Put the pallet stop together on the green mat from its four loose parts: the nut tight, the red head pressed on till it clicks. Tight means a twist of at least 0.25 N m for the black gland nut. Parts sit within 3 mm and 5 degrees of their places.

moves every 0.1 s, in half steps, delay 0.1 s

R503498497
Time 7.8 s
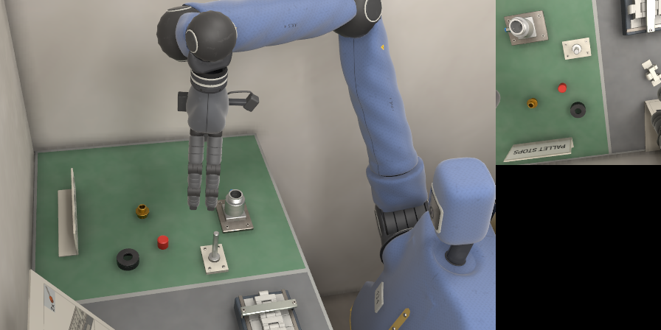C542 R498679452499600500503500400152t500408677i515590678m485590678e570638534

B499503499
B497510495
B493519491
B490528487
B488536483
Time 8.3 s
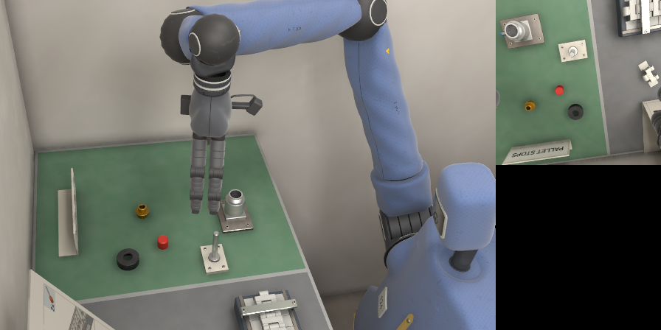C542 R500679448500600499501499400152t500408677i515590678m485590678e573638530

B485544479
B483551476
B481557473
B480561472
B480563471
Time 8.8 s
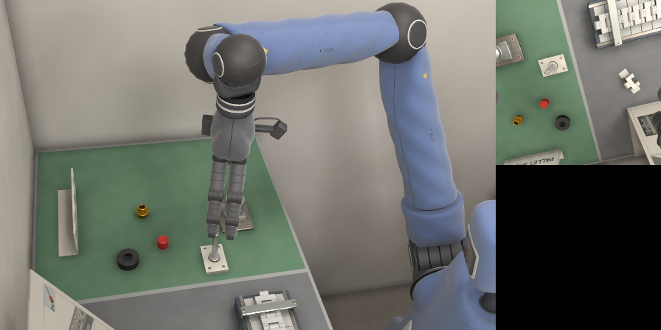C542 R510679434500600499492499400152t500408677i515590678m485590678e588638511

B479563470
B479563470
B480561472
R501498498 B481557473
B483552475
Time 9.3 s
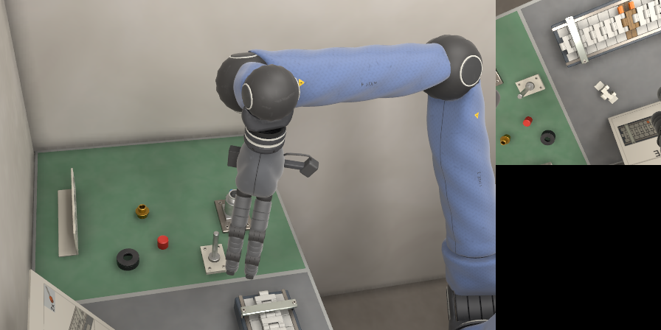C542 R520679415499600500481500402152t500408677i515590678m485590678e607638483

B485546479
B487538483
B490530486
B493521490
B496511495
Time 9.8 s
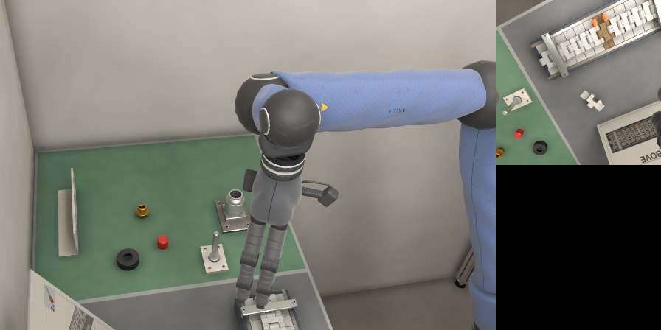C542 R526679403499600500474500403152t500408677i515590678m485590678e618638462

hold
hold
hold
hold
hold
